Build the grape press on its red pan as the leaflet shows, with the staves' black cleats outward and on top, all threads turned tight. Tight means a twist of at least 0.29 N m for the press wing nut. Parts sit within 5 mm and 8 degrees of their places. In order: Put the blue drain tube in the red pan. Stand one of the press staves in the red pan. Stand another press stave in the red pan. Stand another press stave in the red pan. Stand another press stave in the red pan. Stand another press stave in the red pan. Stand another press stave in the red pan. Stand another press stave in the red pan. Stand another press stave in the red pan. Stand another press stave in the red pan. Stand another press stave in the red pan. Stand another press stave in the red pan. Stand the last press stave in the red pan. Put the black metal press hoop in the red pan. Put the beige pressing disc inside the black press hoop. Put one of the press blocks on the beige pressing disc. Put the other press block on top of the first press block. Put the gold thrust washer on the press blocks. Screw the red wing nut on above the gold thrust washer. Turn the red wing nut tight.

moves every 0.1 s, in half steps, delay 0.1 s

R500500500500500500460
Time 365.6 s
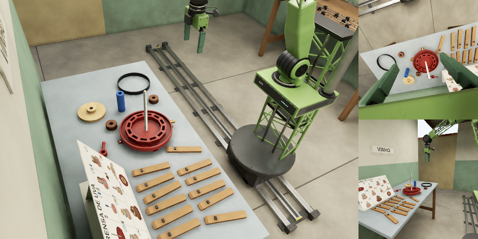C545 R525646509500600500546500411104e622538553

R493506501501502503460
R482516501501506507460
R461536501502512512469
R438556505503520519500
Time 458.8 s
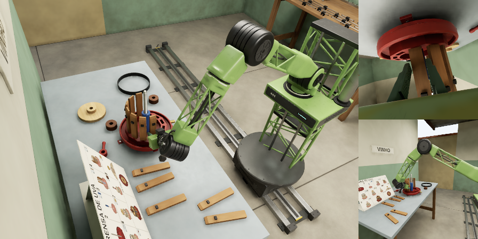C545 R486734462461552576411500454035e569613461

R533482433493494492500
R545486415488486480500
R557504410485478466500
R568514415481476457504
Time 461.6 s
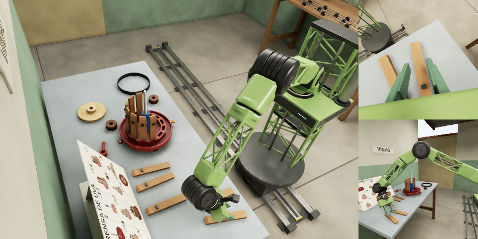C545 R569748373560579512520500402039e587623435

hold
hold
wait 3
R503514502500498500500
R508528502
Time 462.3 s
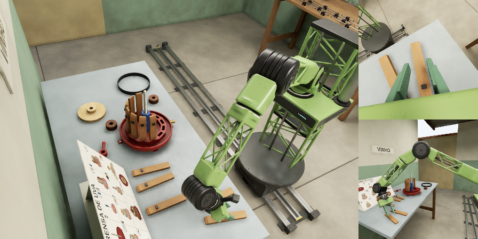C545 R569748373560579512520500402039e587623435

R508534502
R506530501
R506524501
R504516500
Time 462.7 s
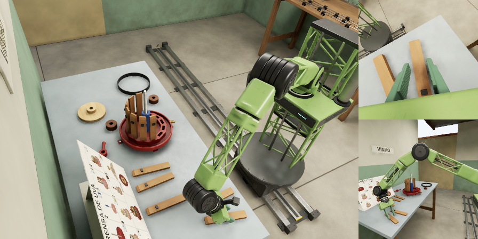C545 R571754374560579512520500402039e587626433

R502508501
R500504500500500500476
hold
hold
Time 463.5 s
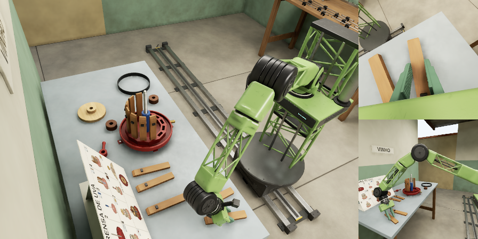C545 R571756374560579512520500402029e587628432

R479450521492506514500
R459446541484512525500
R443454562478518536500
R436470574475522541500
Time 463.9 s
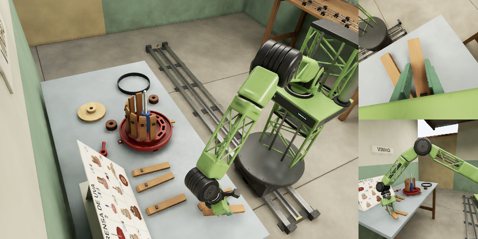C545 R567747378553585505516495401029e588614440

R433476579475524545500
R429476582475524545500
R428478584479524546500
R429480582482524545500
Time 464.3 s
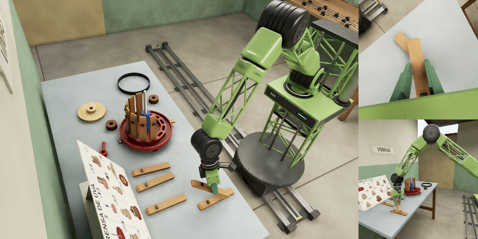C545 R552741395522595480503479402029e591591460

R442482566487520539500
R456488551495516529500
R462492539498514524500
R461488540498514524500
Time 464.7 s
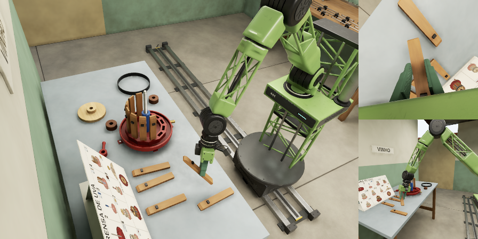C545 R539737410491595470495469405029e593580472

R445482561501520531500
R434480582508526539500
R444484572509522533500
R463488550511516522500
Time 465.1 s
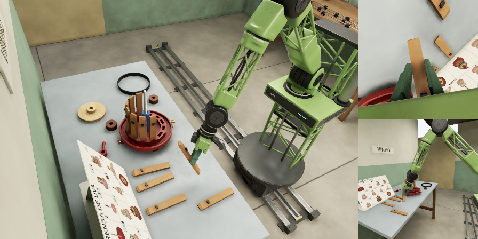C545 R528733423466590474488468406029e594576477

R469490540512514516500
R472490537511514513500
R473492535511514513500
R465488547514518517500
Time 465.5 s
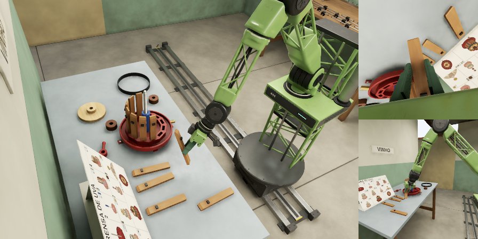C545 R520731433451586486482474405029e594575478

R446478568521526523500
R433470586530534528500
R429468593535536527500
R431472590536536525500
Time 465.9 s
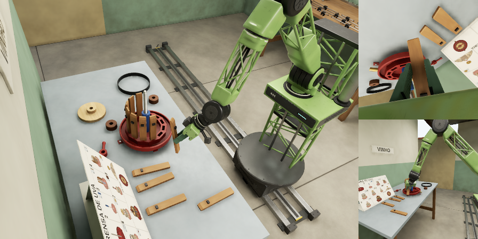C545 R509726448438578509468484407029e593576478

R438486582530532519500
R450502564522524514500
R467512543514514508500
R481514522
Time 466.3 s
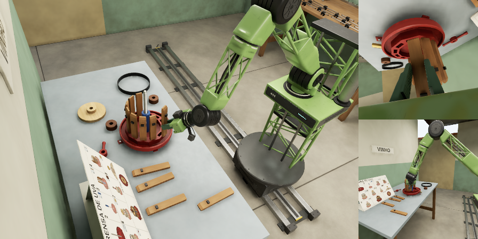C545 R497723465434564539448498415029e585583477

R493508508502502501500
hold
hold
hold
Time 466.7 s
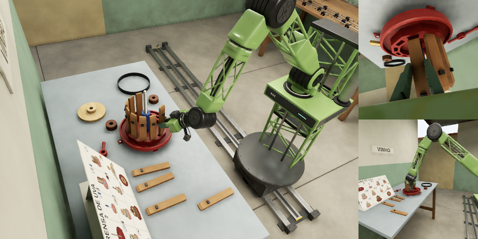C545 R494725468434562543446500416029e583586476

R498500499
R495504502
R494508503
R494508503
R496508503
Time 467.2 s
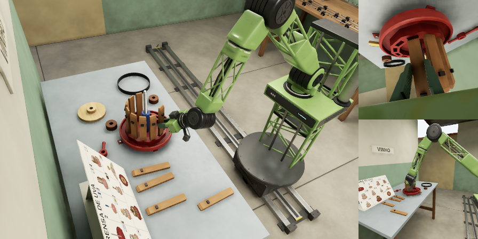C545 R493726469434562543446500416029e582587476

R499510502
R500512500
R500510500
R500510500
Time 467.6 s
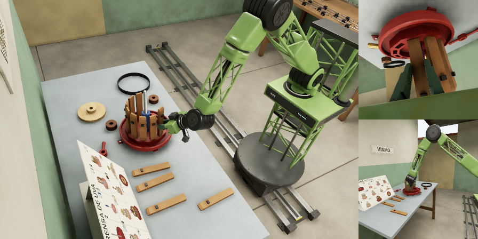C545 R493728469434562543446500416029e580588476

R500512500
R500512500
R500512500
R500512500
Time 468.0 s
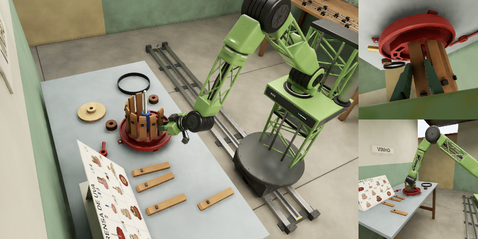C545 R493730469434562543446500416029e579590475

R500512500
R500510500
R500510500
R500510500
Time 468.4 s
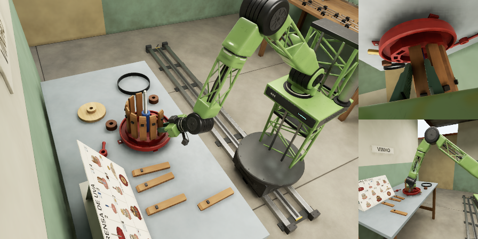C545 R493733469434562543446500416029e578592474

hold
R500504500500500500500
hold
hold
R500500500500500500500
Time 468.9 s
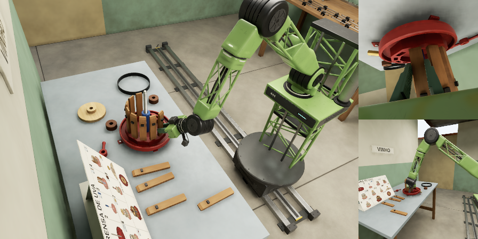C545 R493734469433561543446500416029e578592473

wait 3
R500500500500500500510
R500502500500500500506
hold
hold
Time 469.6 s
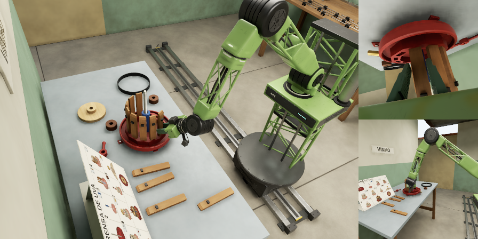C545 R493734469434561543446500416035e578592473

hold
hold
R502498497
R512492491
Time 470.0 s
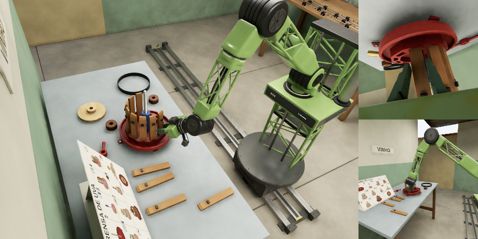C545 R493734469434561543446500416035e578593473

R527486481498498499500
R537484454491488495500
R540490428485476489500
R527504414476462482500
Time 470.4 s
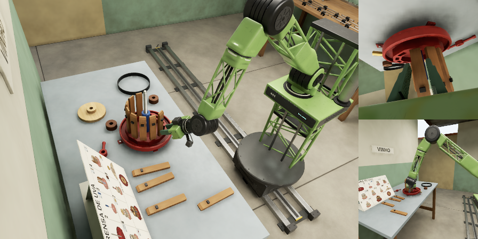C545 R498732463433563539449499414035e582589472

R512518413469454478504
R506516432473462483500
R501510448479474488500
R499504456483480490500
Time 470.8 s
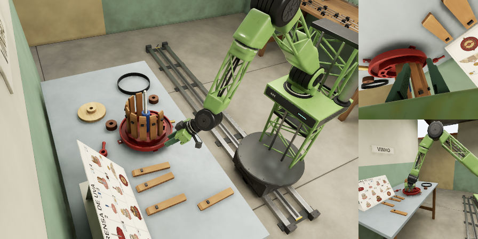C545 R502734446435576507474487404039e586584475

R498502458484482491500
R498502458485482494500
R500502459485482494500
R502504460486480492500
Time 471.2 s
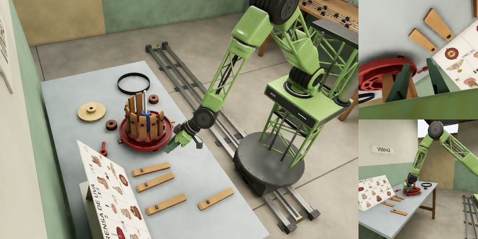C545 R502734437440579489486477404039e585583478

R508516457492474477500
R515530453498466462500
R515528440504464456500
R512520424504464456500
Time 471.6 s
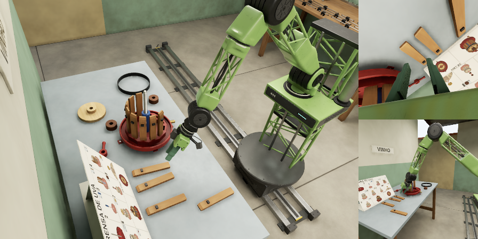C545 R504738427457587474500472404039e581585479

R509512418507466458500
R508512424513468461500
R504512431519472462500
R504510436522476464500
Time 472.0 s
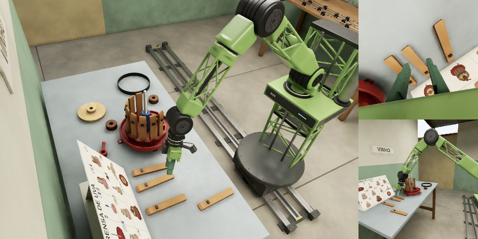C545 R506741412492596475516476404039e575595474

R505508438524478465500
R505506441526478466500
R506508444525478468500
R509506448525480468500
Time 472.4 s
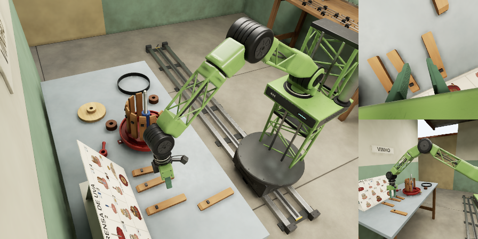C545 R507743398521598494529488405039e568615461

R508508452524480470500
R508516457523482472500
R510520469517488478500
R512522486511492485500
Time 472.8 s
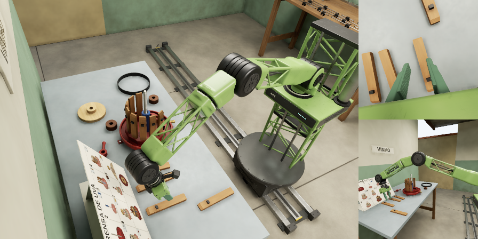C545 R508744388541590516541498409039e563642447

R512516500507496492500
hold
R502504501
hold
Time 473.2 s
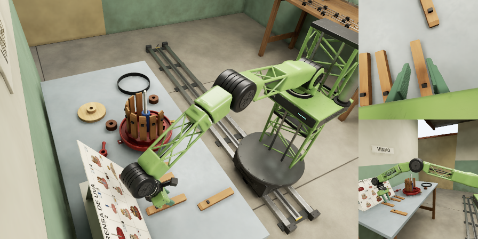C545 R510748386546586523544500410039e561652444

hold
R503516499
R506528501
R506534501
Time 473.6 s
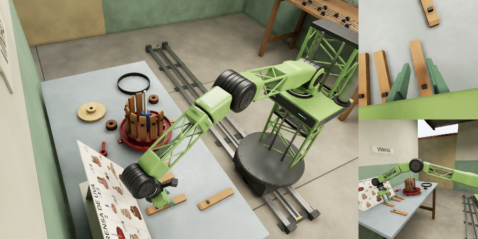C545 R511750386546586523544500410039e561652444

R505528503
R503522502
R502516501
R502510501
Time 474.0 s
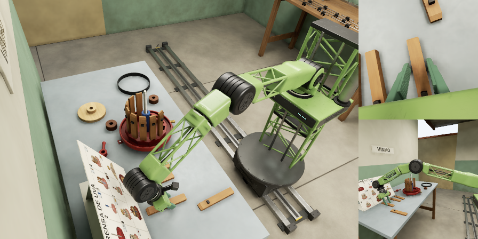C545 R512756387546586523544500410039e561654443

R502506501500500500476
R500500500
hold
hold
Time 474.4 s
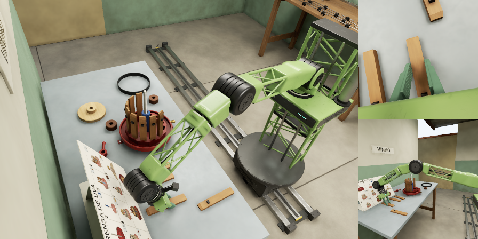C545 R512757387546586523544500410029e561655443

hold
hold
R500498500
R500482500
R501466503497500501500
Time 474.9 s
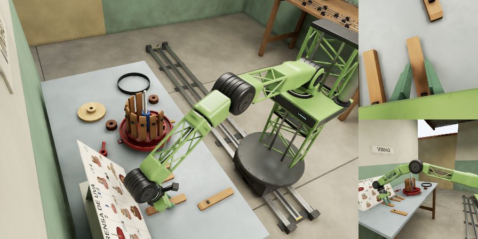C545 R512757387546586523544500410029e561655443

R499456518492502509500
R497454535488504516500
R495454545485506523500
R495470554483508527500
